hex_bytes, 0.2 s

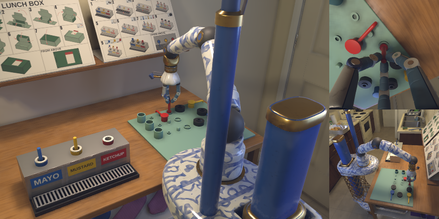R 35 704 1409, -1 100 0, 64 0 77, 9, tips 0 -13 148, 11 6 148, -10 6 148. Base. Camera 790, 1 47 88, 100 -2 0

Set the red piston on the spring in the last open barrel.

800800800800800800FFF8008117D67C27E17C084E7CA7C0800800800
